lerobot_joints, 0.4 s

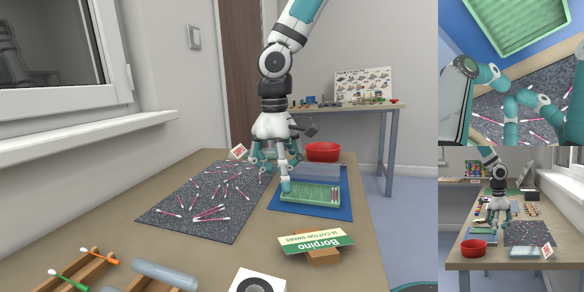R joints -23 30 117 -3 31 10, 501 177 31, 4 -1 -100, 97 26 4, 13, tips 0 -15 133, 111 -36 131, 9 12 133, -9 12 133, -112 -37 129. Torso joints 588. Base. Camera 300 669 246, 57 -78 -25, -82 -57 -11
{"j1.pos": -22.5, "j2.pos": 29.8, "j3.pos": 116.7, "j4.pos": -2.6, "j5.pos": 31.5, "j6.pos": 9.9, "grip.pos": 8, "thumb_x.pos": 0.0, "thumb_y.pos": -14.6, "thumb_z.pos": 132.5, "index_x.pos": 111.2, "index_y.pos": -35.9, "index_z.pos": 130.8, "middle_x.pos": 8.7, "middle_y.pos": 11.7, "middle_z.pos": 132.6, "ring_x.pos": -8.9, "ring_y.pos": 11.7, "ring_z.pos": 132.8, "little_x.pos": -112.3, "little_y.pos": -36.5, "little_z.pos": 129.3, "t1.pos": 588.3, "forward.pos": 0.0, "left.pos": 0.0, "turn_left.pos": 0.0}

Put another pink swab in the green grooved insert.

{"j1.pos": -18.8, "j2.pos": 37.6, "j3.pos": 106.8, "j4.pos": 0.3, "j5.pos": 35.4, "j6.pos": 1.6, "grip.pos": 9, "thumb_x.pos": 0.0, "thumb_y.pos": -14.6, "thumb_z.pos": 132.5, "index_x.pos": 114.2, "index_y.pos": -36.5, "index_z.pos": 127.7, "middle_x.pos": 9.0, "middle_y.pos": 12.2, "middle_z.pos": 132.6, "ring_x.pos": -9.8, "ring_y.pos": 12.1, "ring_z.pos": 132.4, "little_x.pos": -111.7, "little_y.pos": -36.5, "little_z.pos": 129.9, "t1.pos": 588.4, "forward.pos": -0.1, "left.pos": 0.0, "turn_left.pos": 0.0}
